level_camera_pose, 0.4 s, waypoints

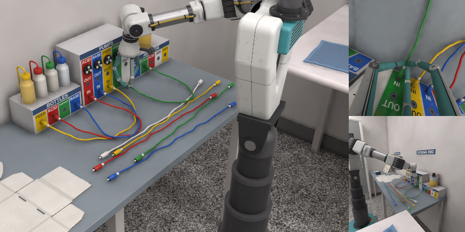R -152 978 1682, -8 100 6, -62 -1 -79, 2, tips 0 -11 199, 3 3 200, -5 5 199. Base. Camera 1795, 2 55 83, 100 -3 0
R462744670492600506438499421002t500500500i500500500m500500500 B500500500

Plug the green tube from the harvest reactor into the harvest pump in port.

R460743671484598512441500419003t500513495i485490493m512490494 B500501500
